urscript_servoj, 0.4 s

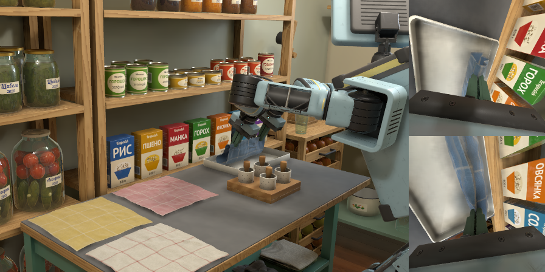R joints 111 23 -89 90 59 -78 -21, 621 -82 87, 45 1 -90, 90 2 45, 2. L joints 125 23 -108 92 -111 66 -14, 620 98 89, 45 0 -89, 89 1 45, 2. Torso joints 394. Base. Camera -463 1503 575, 64 -73 -25, -75 -67 3
servoj([1.9292, 0.4025, -1.5481, 1.5737, 1.0254, -1.3634, -0.3662]) # right
rq_move(250) # right
servoj([2.1770, 0.4083, -1.8878, 1.6035, -1.9332, 1.1504, -0.2401]) # left
rq_move(250) # left
set_torso([0.394])
set_base([0.000, 0.000, 0.0000])

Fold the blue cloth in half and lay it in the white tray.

servoj([1.9008, 0.4349, -1.5738, 1.6701, 0.9323, -1.3475, -0.2788]) # right
rq_move(249) # right
servoj([2.1611, 0.4302, -1.9163, 1.6964, -2.0554, 1.1402, -0.1224]) # left
rq_move(247) # left
